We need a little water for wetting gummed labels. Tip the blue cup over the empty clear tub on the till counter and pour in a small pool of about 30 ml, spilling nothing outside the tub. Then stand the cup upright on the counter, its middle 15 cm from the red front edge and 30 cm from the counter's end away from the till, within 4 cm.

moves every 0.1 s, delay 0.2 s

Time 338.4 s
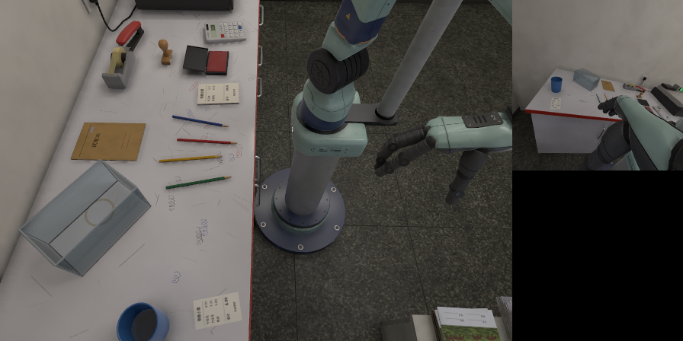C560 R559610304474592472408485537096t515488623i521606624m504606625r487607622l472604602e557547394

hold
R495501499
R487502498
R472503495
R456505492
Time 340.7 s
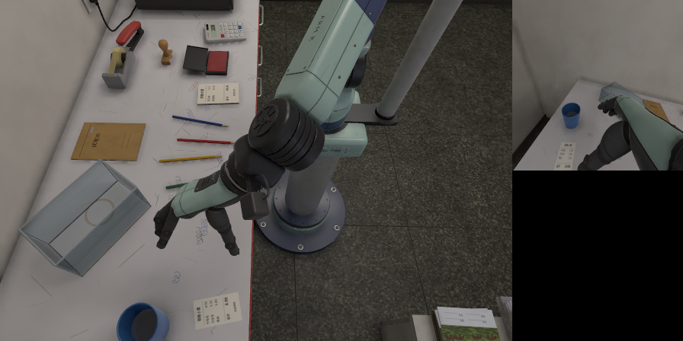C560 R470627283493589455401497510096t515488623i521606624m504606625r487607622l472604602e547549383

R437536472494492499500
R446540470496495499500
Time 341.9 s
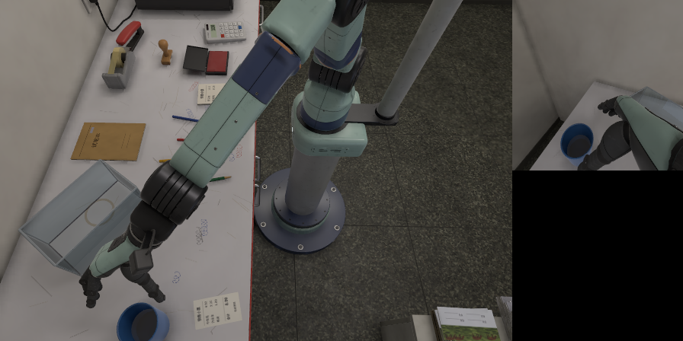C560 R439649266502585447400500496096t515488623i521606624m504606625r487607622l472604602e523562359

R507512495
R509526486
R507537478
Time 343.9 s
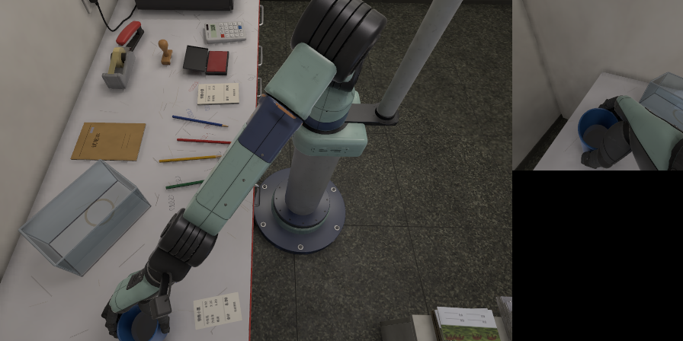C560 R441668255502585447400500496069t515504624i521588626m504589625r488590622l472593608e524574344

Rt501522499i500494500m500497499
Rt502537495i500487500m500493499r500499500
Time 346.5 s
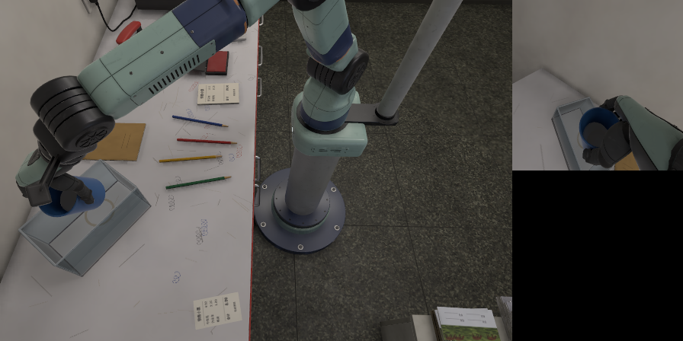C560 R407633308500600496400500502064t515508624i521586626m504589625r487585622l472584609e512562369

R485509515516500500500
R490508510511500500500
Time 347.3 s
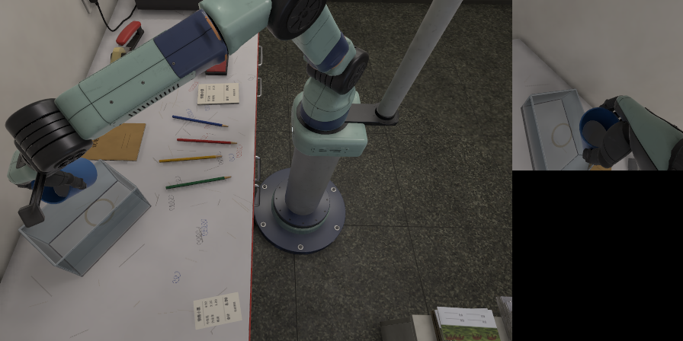C560 R400637317500598521400500503064t515509624i521586626m504589625r487585622l472584609e506569361

R499503499509500499500
R498504499512500499500
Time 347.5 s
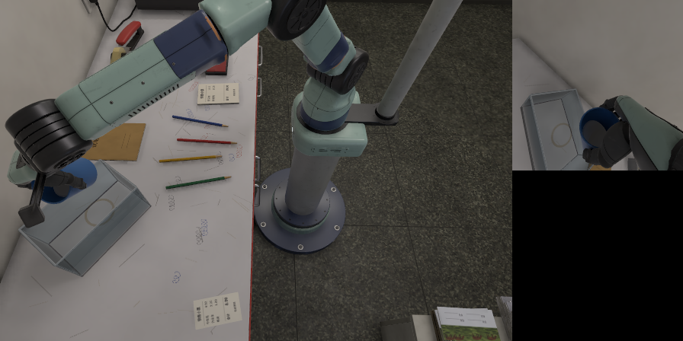C560 R400637317500598522400500503064t515509624i521586626m504589625r487585622l472584609e506569361

R498505500514500499500
R498506500515500500500
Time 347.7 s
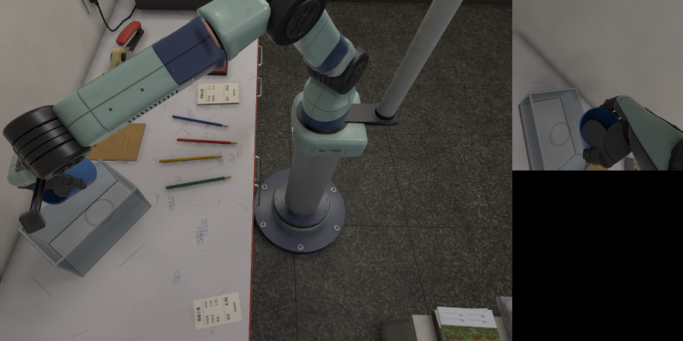C560 R400638317501596526400500503064t515509624i521587626m504589625r487585622l472584609e505570360

R498506500515500500500
R499507498515500500500
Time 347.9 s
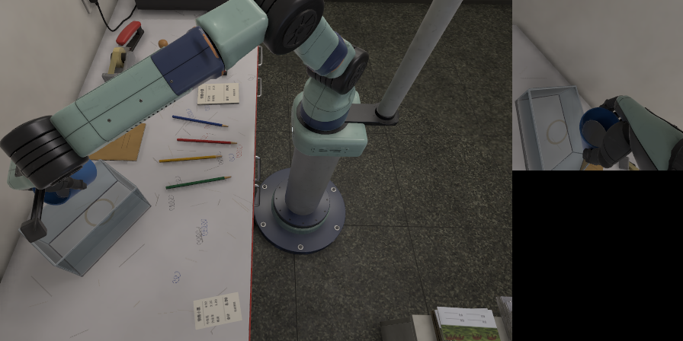C560 R400638317501594533400500503064t515509624i521586626m504589625r487585622l472584609e504572357

R499506497514500500500
R500506497513500499500
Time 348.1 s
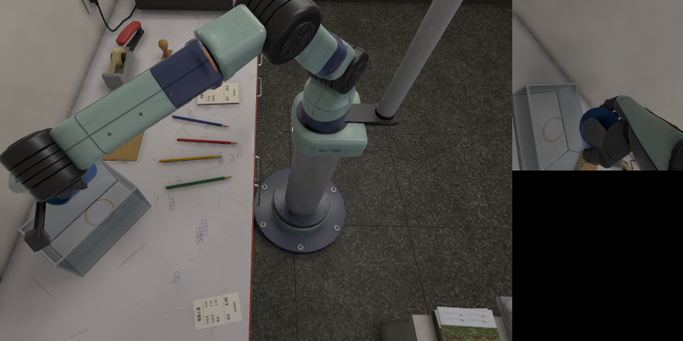C560 R399639317501591540400500503064t515509624i521586626m504589625r487585622l472584609e503575355

R500506497512500499500
R500505497511500499500
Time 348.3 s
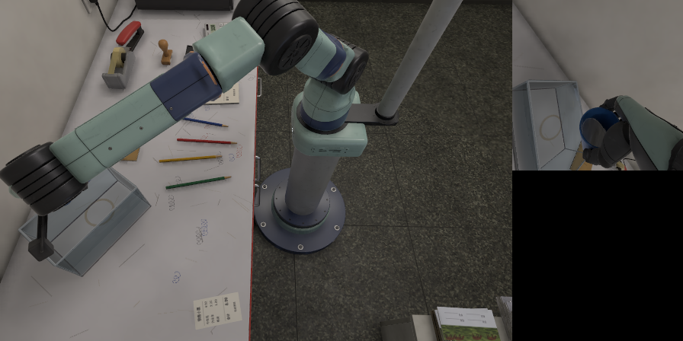C560 R399640317501588547400500503064t515509624i521587626m504589625r487585622l472584609e503578352

R500506497511500500500
R500505497510500500500
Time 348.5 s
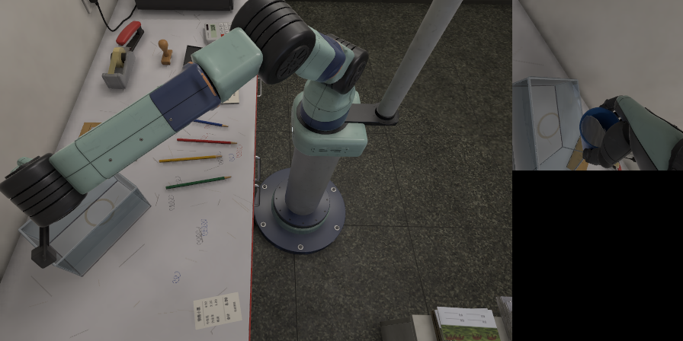C560 R399641317502585552400500503064t515509624i521587626m504589625r487585622l472584609e502580350

R500505497508500500500
R500504498507500500500
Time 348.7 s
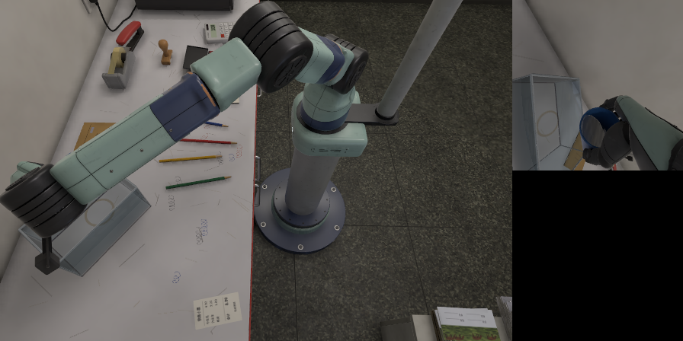C560 R399642317502582557400500503064t515509624i521587626m504589625r487585622l472584609e501583348

hold
hold
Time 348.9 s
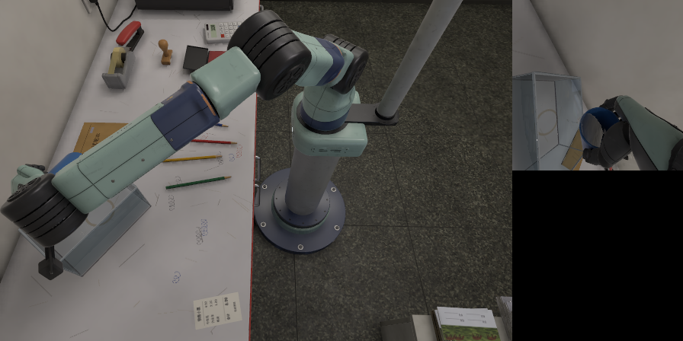C560 R399642316502580561400500503064t515509624i521587626m504589625r487585622l472584609e501585346

hold
hold
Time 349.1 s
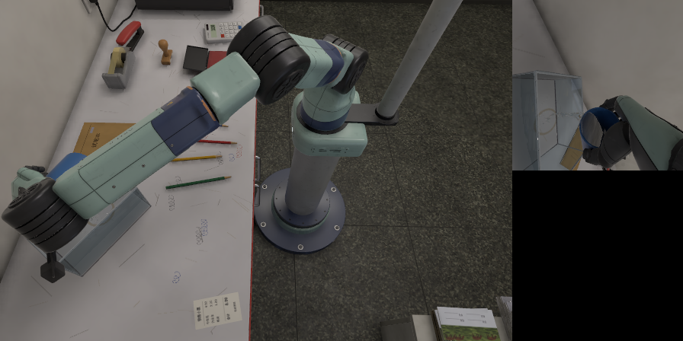C560 R399643316502578562400500503064t515509624i521587626m504589625r487585622l472584609e500586345

hold
hold
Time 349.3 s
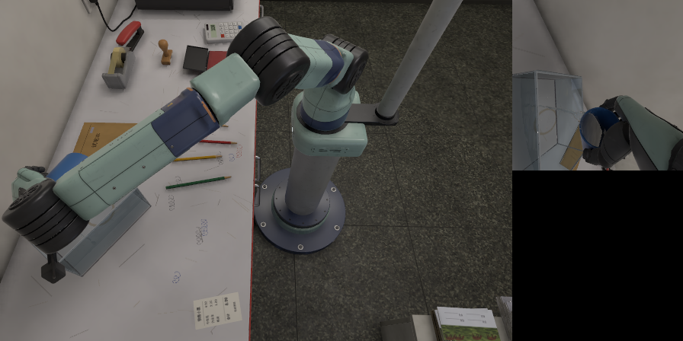C560 R399643316502578563400500503064t515509624i521587626m504589625r487585622l472584609e500587344

hold
hold
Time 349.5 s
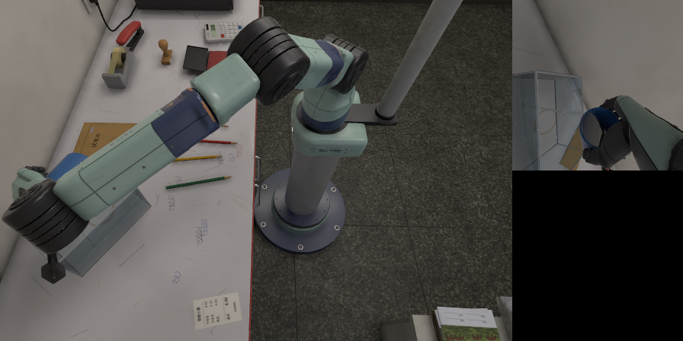C560 R399643316502578563400500503064t515509624i521587626m504589625r487585622l472584609e500587344

hold
Rt499537492i500480498
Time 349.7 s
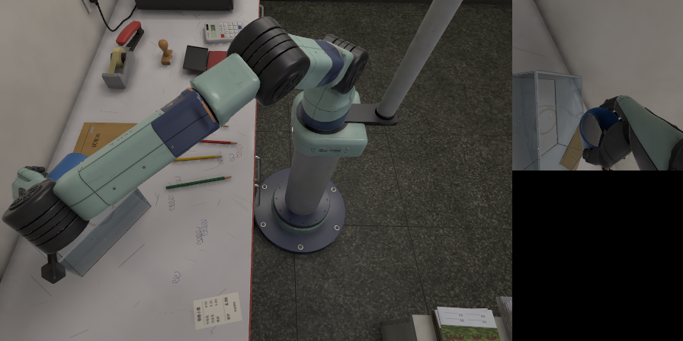C560 R399643316502578563400500503064t515509624i521587626m504589625r487585622l472584609e500587344

R500497501496500500500
R500495503492500500500
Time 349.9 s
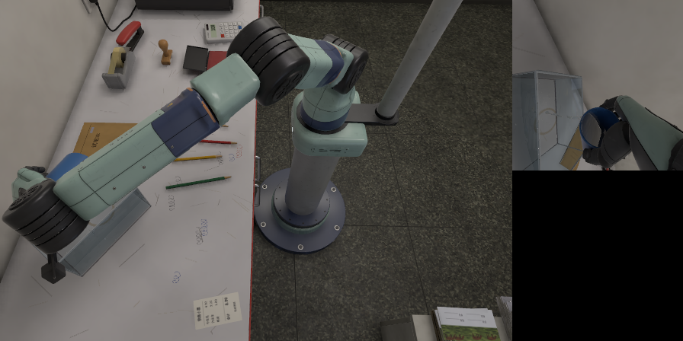C560 R399643316502578563400500503064t515509624i521586626m504589625r487585622l472584609e500587344

R500491504486500500500
R500489505482500501500
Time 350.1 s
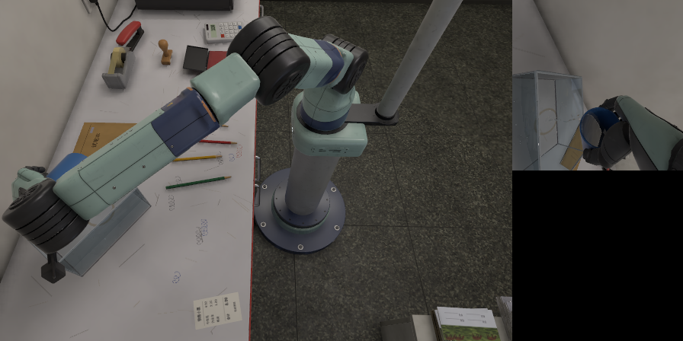C560 R399643316502579562400500503064t515509624i522586626m504589625r487585622l472584609e500587345

R500487507478500501500
R500487507475500501500
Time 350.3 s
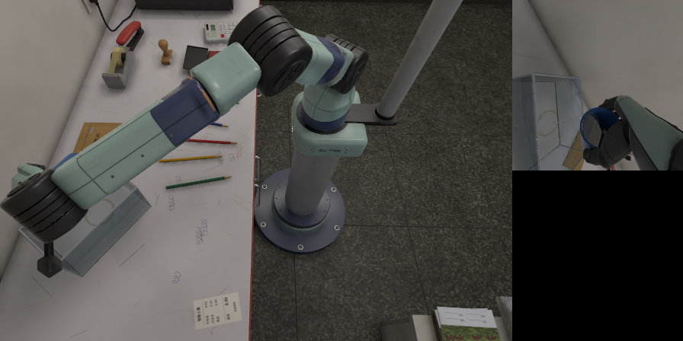C560 R399642317502583556400500503064t515509624i522586626m504589625r487585622l472584609e501584347

R500487507474500501500
R500488506474500501500
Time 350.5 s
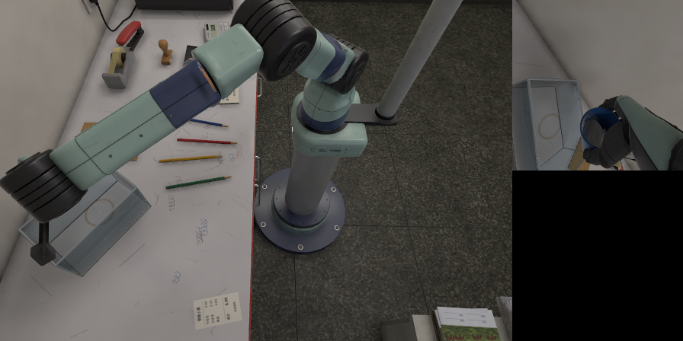C560 R399640317501589546400500503064t515509624i522586626m504589625r487585622l472584609e502579350

R501489505474500501500
R501491504476500501500
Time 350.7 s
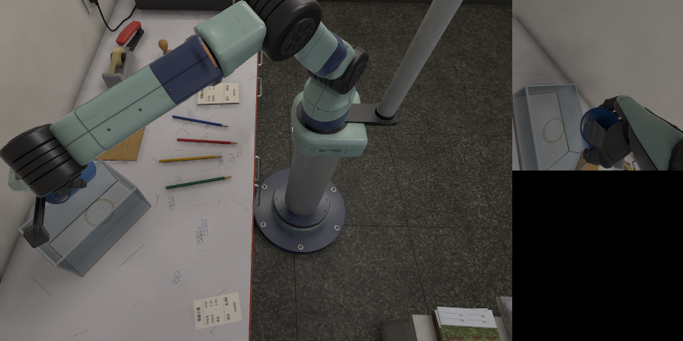C560 R399639318501594534400500503064t514509624i522586626m504589625r487585622l472584609e503574356

R500493504479500501500t501537493
R500495503483500500500
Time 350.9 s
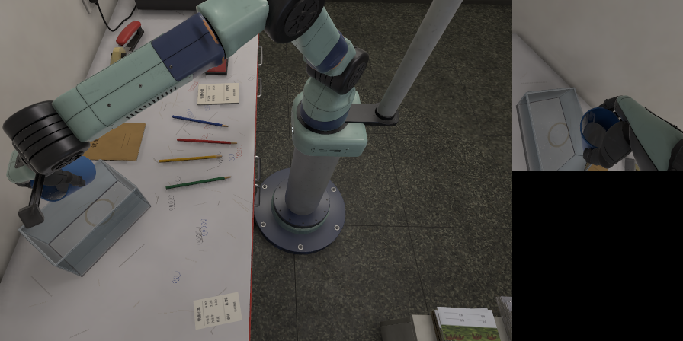C560 R399637318501598521400500503064t514509624i522586626m504589625r487585622l472584609e505570361

R500497502489500500500
hold
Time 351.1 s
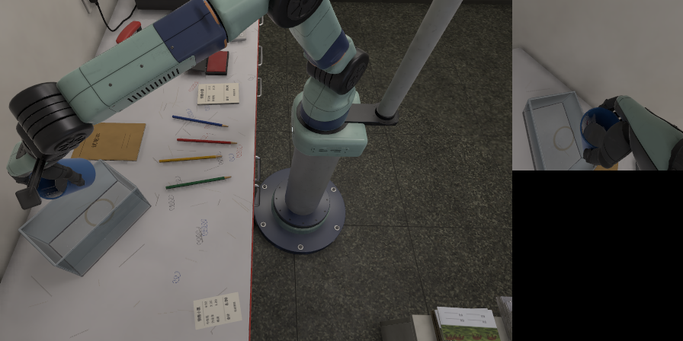C560 R399636318500600510400500503064t514509624i522586626m504589625r487585622l472584609e506566365

R500499500497500500500
hold
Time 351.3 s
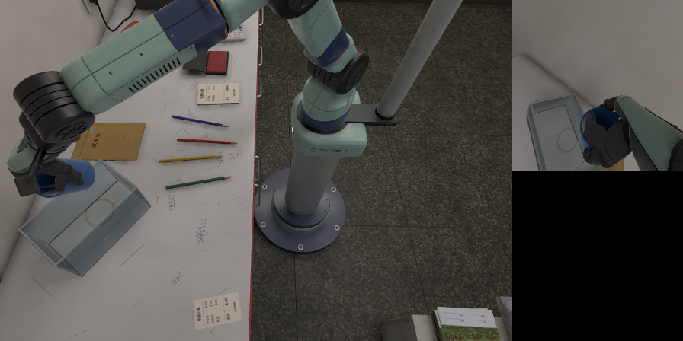C560 R399636318500600503400500503064t514509624i522586626m504589625r487585622l472584609e506565368

hold
hold
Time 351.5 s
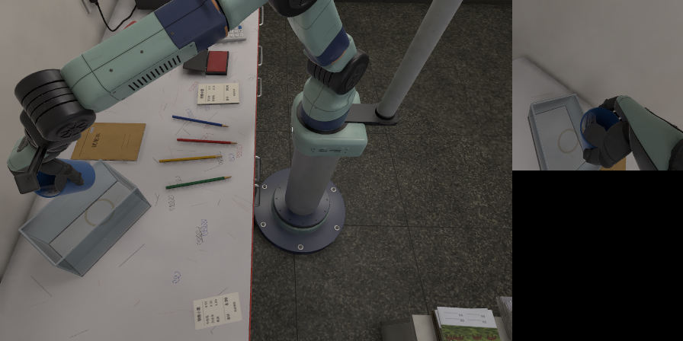C560 R399636318500600502400500503064t514509624i522586626m504589625r487585622l472584609e507564369

hold
R507499497t502537492
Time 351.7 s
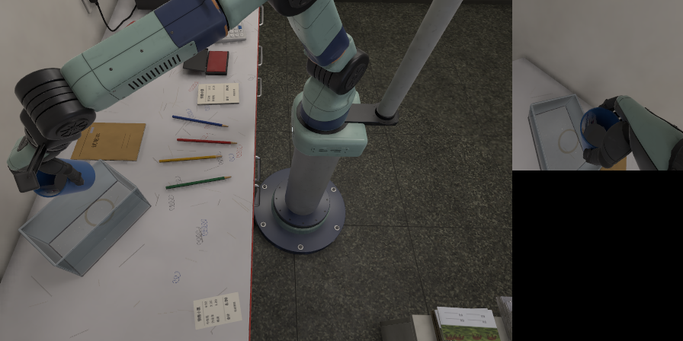C560 R399636318500600501400500503064t514509624i522586626m504589625r487585622l472584609e507564369

R515497494
R530495490497498500500
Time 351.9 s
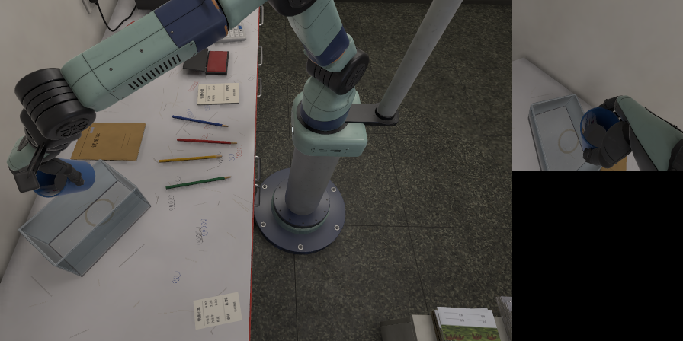C560 R399636318500600501400500503064t514509624i522586626m504589625r487585622l472584609e507564369

R542493488494497500500
R555493488489494500500
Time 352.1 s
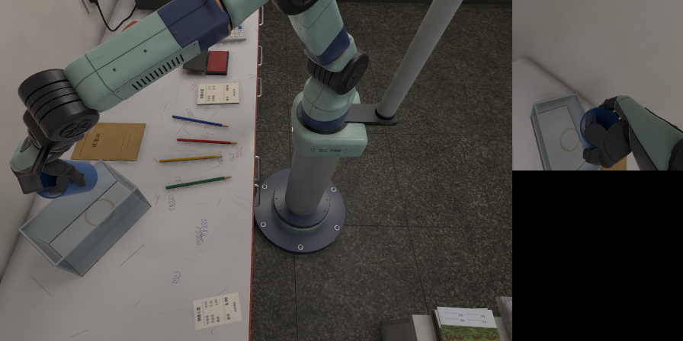C560 R402636317500600501400500503063t515509624i522586626m504589625r487585622l472584609e508564369

R563494489485491500500
R563497492481489499500
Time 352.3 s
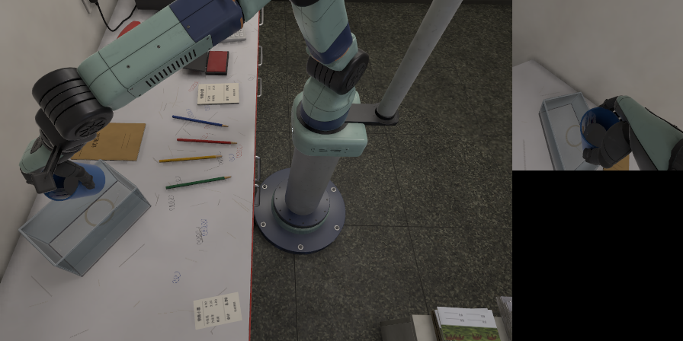C560 R408635315500600498400500501063t515509624i522586626m504589625r487585622l472584609e511561370

R560501494479487498500
R553506496478486497500
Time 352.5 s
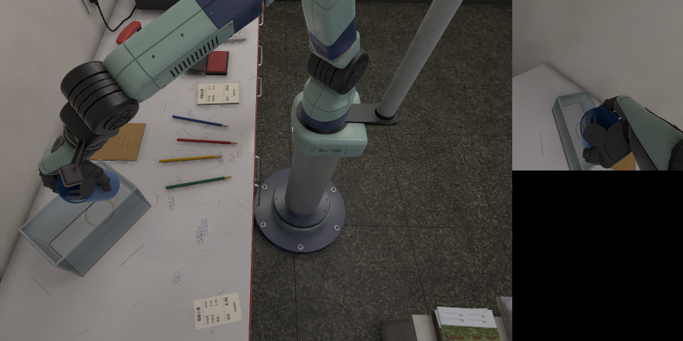C560 R417634313500600490400500496063t515509624i522586626m504589625r487585622l472584609e517557375

R548510497478485496500
R543513498478484495500
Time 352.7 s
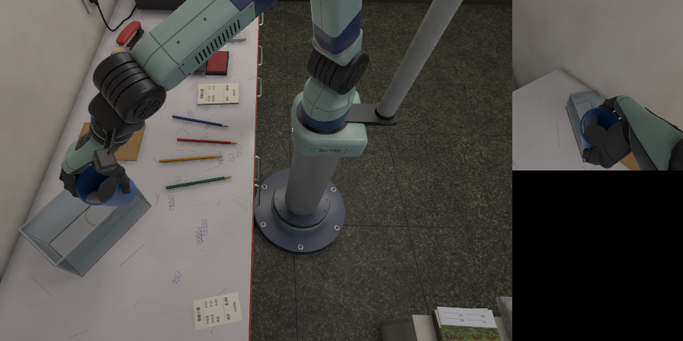C560 R426634312502598479401500489063t515509624i522586626m504589625r487585622l472584609e523553382

R539516498479483495500
R536521496482481495500
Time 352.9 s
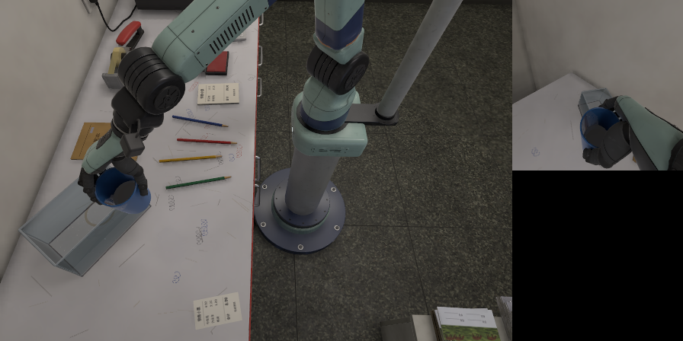C560 R434635311506595468402501481063t515509624i522586626m504589625r487585622l472584609e526550388

R535527492485479495500
R535536487490477496500
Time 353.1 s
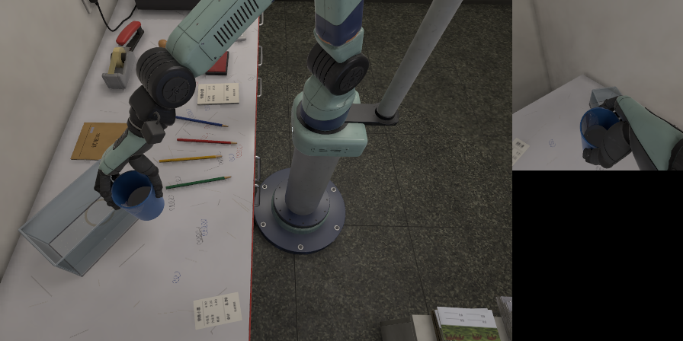C560 R440638310512590459404501473063t515509624i522586626m504589625r487585622l472584609e527549394

R534545484494477498500
R529551485497482499500
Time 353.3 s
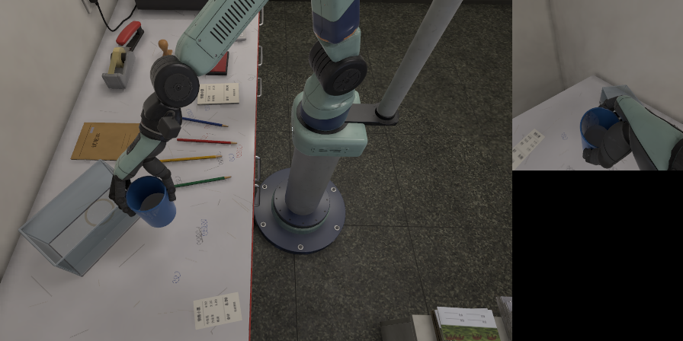C560 R446642309519587455407501462063t515509624i522586626m504589625r487585622l472584609e524550399

R522554489498488499500
R513548493
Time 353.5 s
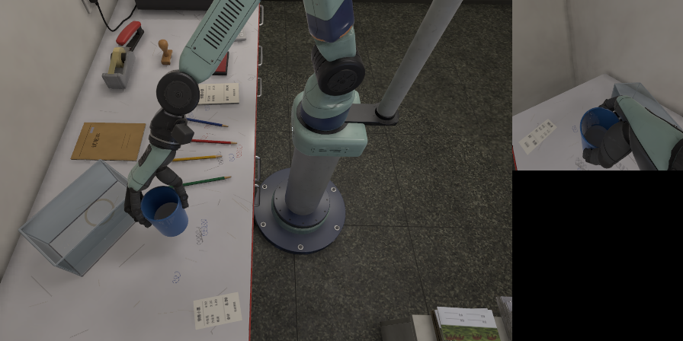C560 R452649306526586455413500451063t515509624i522586626m504589625r487585622l472584609e516552403

R507540497
R503528498t502537493i497480498r502494499
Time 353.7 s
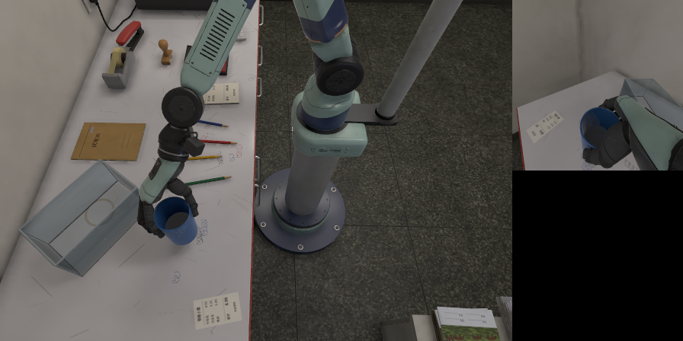C560 R455657305529585456416500446063t515509624i522586626m504589625r487585622l472584609e508555406

R501520499
R500512500
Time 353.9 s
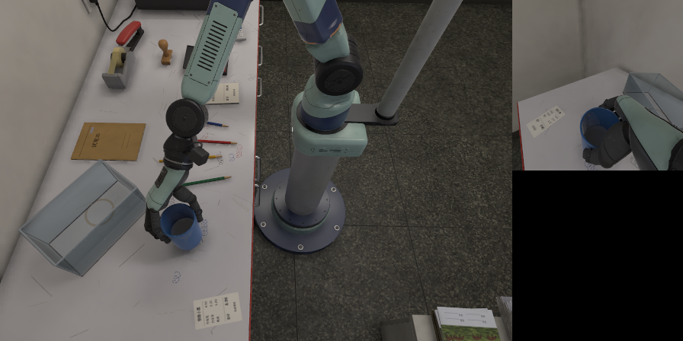C560 R456663304530585456417500445063t515509624i522586626m504589625r487585622l472584609e500559408

R500506500
hold
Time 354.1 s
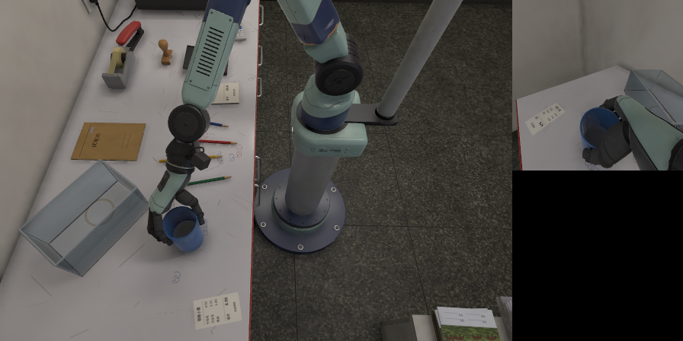C560 R456666304530585456417500445063t516509624i521586625m504589625r488585621l472584609e496561408

hold
hold
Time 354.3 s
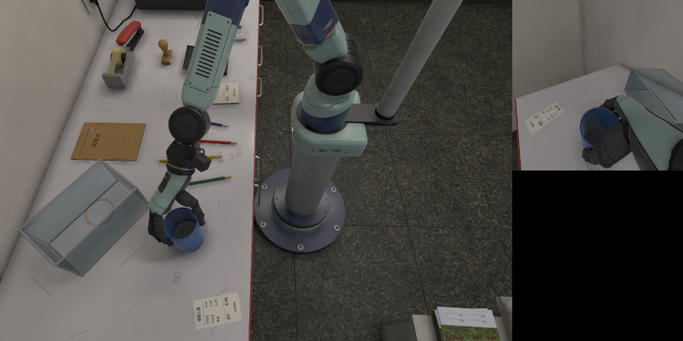C560 R456667304530585456417500445063t516509624i521586625m504588625r488585621l472584609e495562409

Rt500535493i499481498m501487498
R500501500t500517499i499491500m501494500r500497500
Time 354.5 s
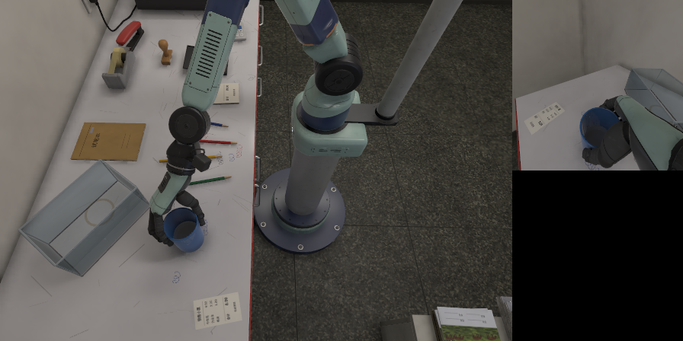C560 R456667304530585456417500445063t516509624i521586625m504588625r488585621l472584609e495562409

Rt500499500i500501500m500501500r500501500
Rt500498500i500503500m500502500r500503500l500502500
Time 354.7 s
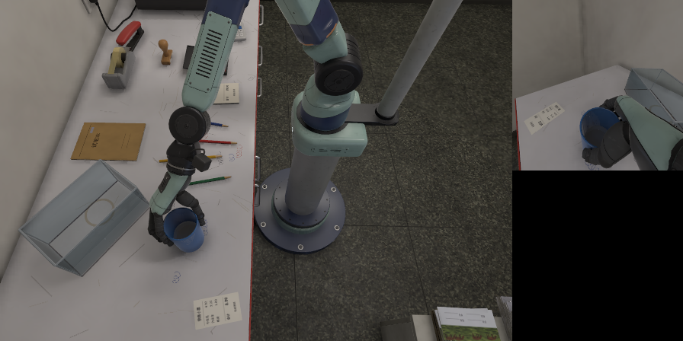C560 R456667304530585456417500445063t516509624i521586625m504588625r488585621l472584609e495562409

Rt500496500i500505500m500504500r500505500
Rt500487499i500512500m500511500r500510500l500511497
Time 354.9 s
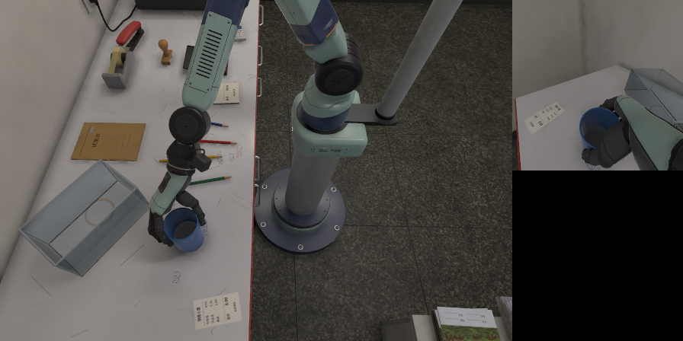C560 R456667304530585456417500445067t516507624i521587626m504590625r488586621l472584609e495563409

Rt500478497i500515499m500516500r500516500l500517494
Rt499484498i500511499l500516494
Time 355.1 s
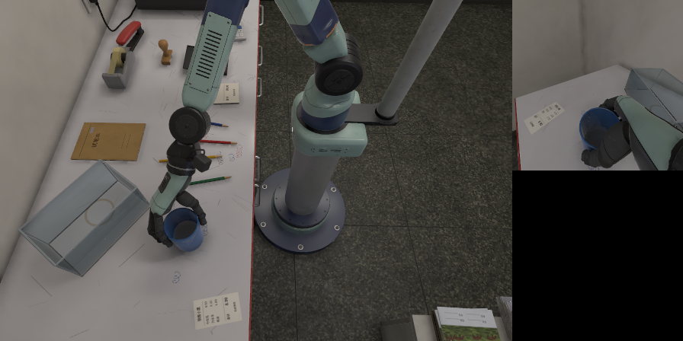C560 R456668304530585456417500445071t516505624i521590626m504592625r488589621l472586609e494563409

Ri500507499l500510495
Rt499500501r500505500
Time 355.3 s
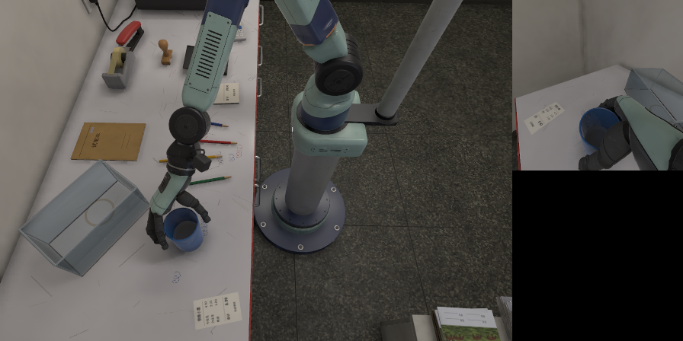C560 R456668304530585456417500445096t516490623i521602625m504603626r488599622l472598605e494563409

hold
hold
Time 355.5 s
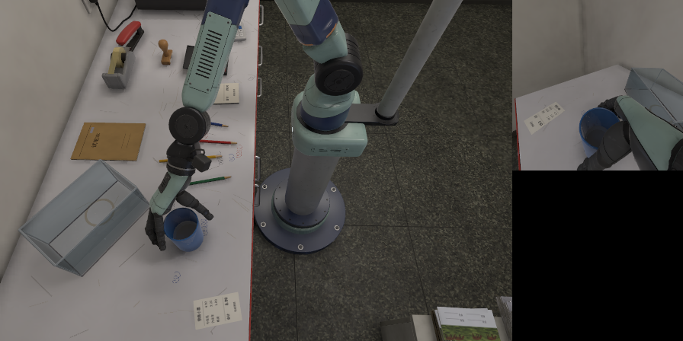C560 R456668304530585456417500445096t515486622i521606624m504606625r488604621l472604603e494563409

hold
R499496502
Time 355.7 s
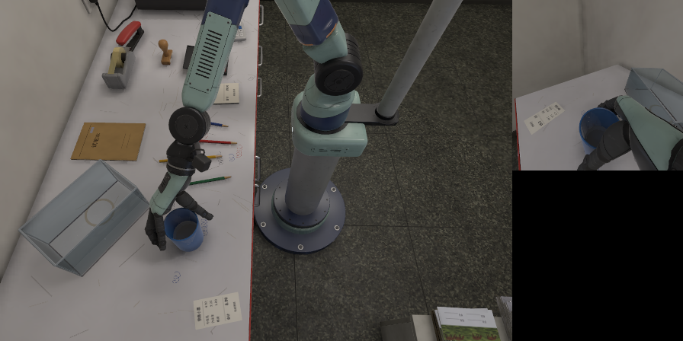C560 R456668304530585456417500445096t515487622i521605625m504607625r488607621l472605602e494563409

R497491505
R494481510i500502499
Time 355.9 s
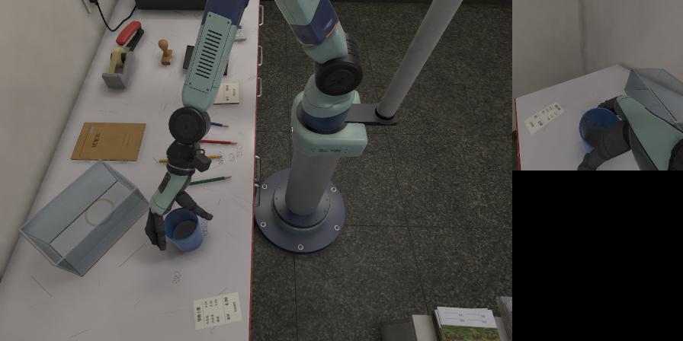C560 R456668304530585456417500445096t515487622i521605625m504607625r488607622l472605602e494563409

R490470514
R488458519i500502499
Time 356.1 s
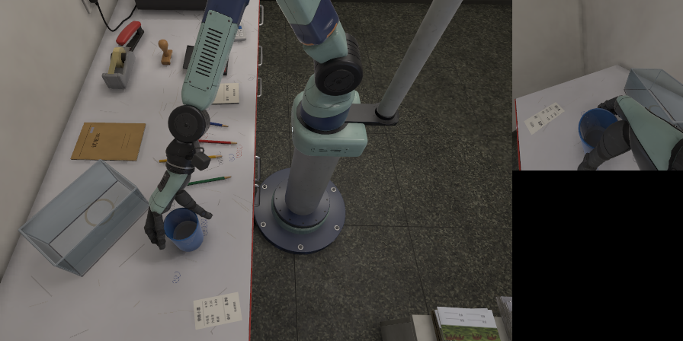C560 R456666305530585456417500445096t515487623i521604625m504607625r488607622l472605602e495562409

R485449522
R485445523i500503499
